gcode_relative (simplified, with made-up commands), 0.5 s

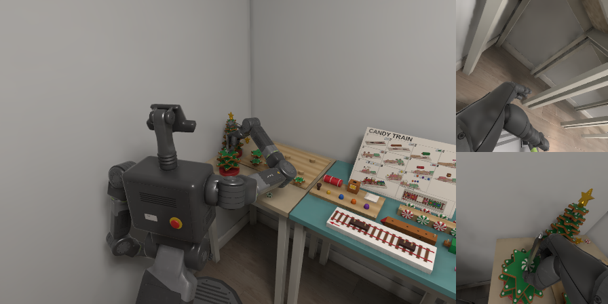R 541 -39 993, -25 32 -91, 79 61 0, 15, tips 15 25 124, 15 65 125, 7 45 64, -10 42 57, -21 41 52. L 180 0 494, -18 -96 -22, -94 10 33, 96, tips 15 12 123, 21 -106 124, 4 -106 125, -13 -107 122, -28 -104 102. Base. Camera -620 -468 1670, 82 31 -49, 32 -95 -6

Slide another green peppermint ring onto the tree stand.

T1 G91 G1 X1.5 Y-0.5 Z13.2 A0.0 B0.0 C0.0 S20.5
T1 M100 (thumb) -0.1 -9.3 1.0
T1 M100 (index) -0.6 10.2 1.6
T1 M100 (middle) 0.0 -0.1 -1.1
